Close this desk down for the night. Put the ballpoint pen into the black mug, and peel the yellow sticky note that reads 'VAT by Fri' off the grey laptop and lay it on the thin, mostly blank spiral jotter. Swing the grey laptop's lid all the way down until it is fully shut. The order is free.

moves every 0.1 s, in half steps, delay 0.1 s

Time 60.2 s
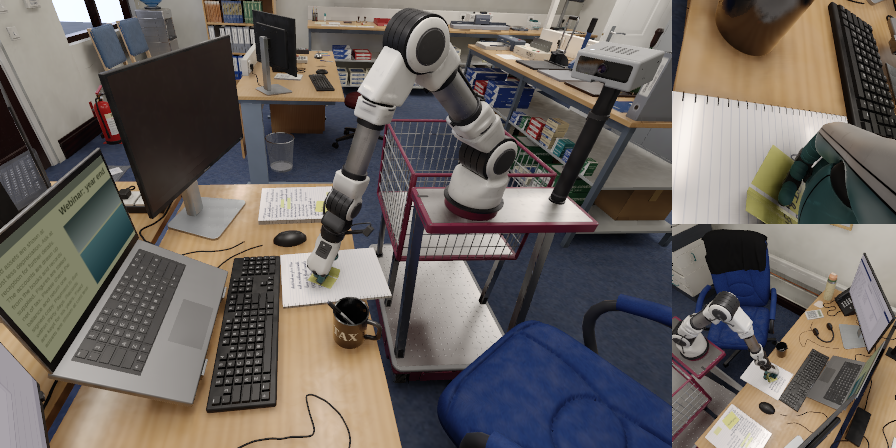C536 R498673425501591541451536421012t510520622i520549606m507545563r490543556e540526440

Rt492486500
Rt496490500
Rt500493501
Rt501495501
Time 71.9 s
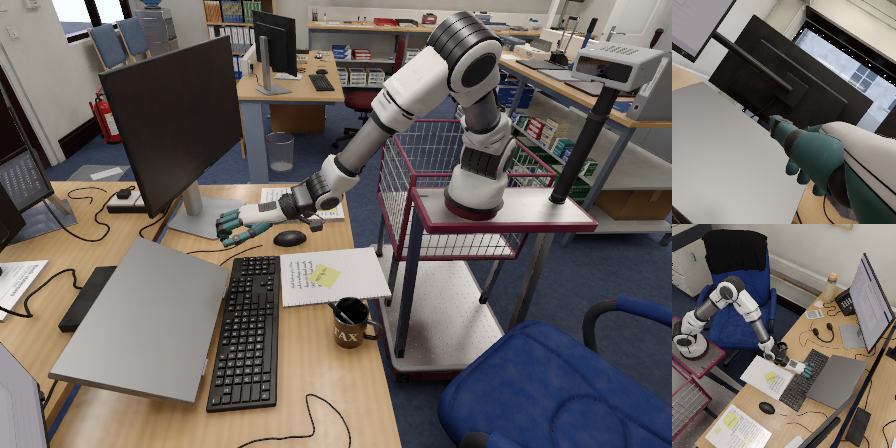C536 R449631403451587488416450479000t564595580i523580604m504584611r487578606e557527417

hold
hold
hold
hold
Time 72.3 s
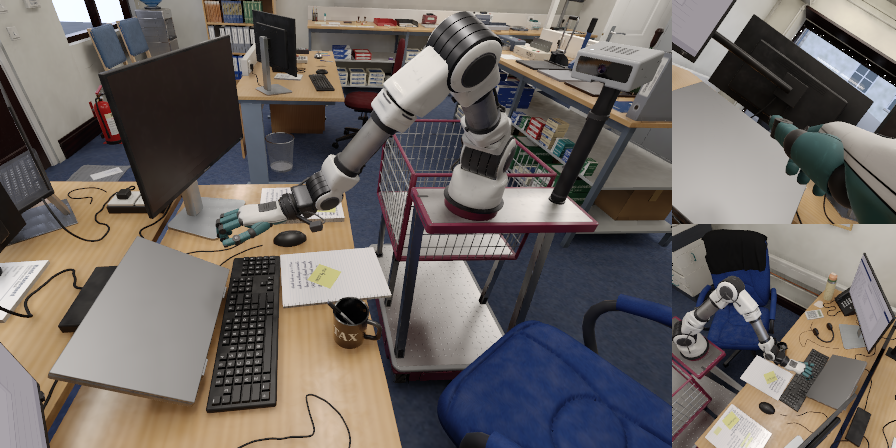C536 R449631403451587488416450479000t564595580i523580604m504584611r487578606e557527417

done
